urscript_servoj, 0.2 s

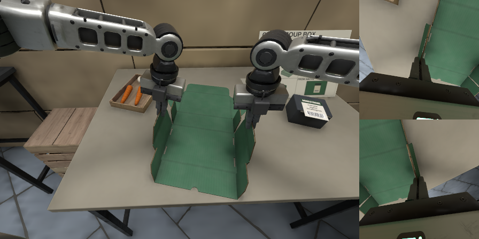R joints 95 30 -96 96 90 -93 66, 453 -130 152, 0 -14 -99, -1 -99 14, 2. L joints 105 29 -110 96 98 -84 63, 456 138 152, 0 14 -99, -1 -99 -14, 3. Torso joints 425. Base. Head 11 46. Camera 119 15 480, 69 13 -72, 19 -98 0
servoj([1.6512, 0.5260, -1.6780, 1.6768, 1.5758, -1.6221, 1.1564]) # right
rq_move(250) # right
servoj([1.8334, 0.5080, -1.9224, 1.6742, 1.7177, -1.4591, 1.1026]) # left
rq_move(248) # left
set_torso([0.425])
set_base([0.000, 0.000, 0.0000])
set_head([0.1903, 0.7991])

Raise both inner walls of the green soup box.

servoj([1.6683, 0.4559, -1.7066, 1.6451, 1.5773, -1.6511, 1.1903]) # right
rq_move(178) # right
servoj([1.8358, 0.4355, -1.9325, 1.6438, 1.7151, -1.4918, 1.1312]) # left
rq_move(193) # left
set_base([0.000, 0.000, -0.0005])
set_head([0.1891, 0.7963])
